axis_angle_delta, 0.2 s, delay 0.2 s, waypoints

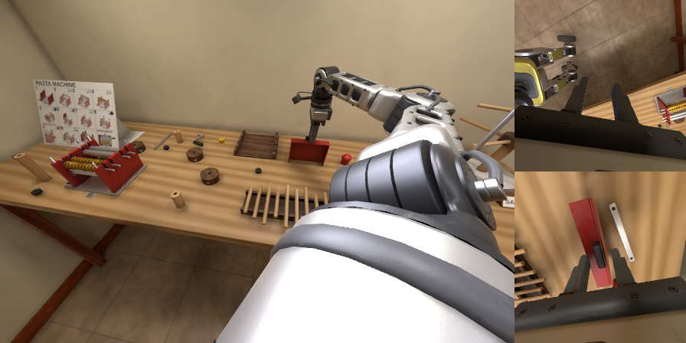R 283 -674 971, 0 -1 -100, 46 -89 1, 34. L 360 215 1267, 0 0 -100, 98 -17 0, 37. Base. Head -52 42. Camera 91 -66 1322, 45 -59 -67, -79 -61 0

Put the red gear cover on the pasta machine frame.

right position: 0.0 0.0 -0.7; rotation: 0.35 -0.93 0.05 0.1
left position: -0.1 0.0 0.0; rotation: -0.66 0.54 0.52 0.6
base: 0.0 0.0 0.0
head: 0.1 0.0
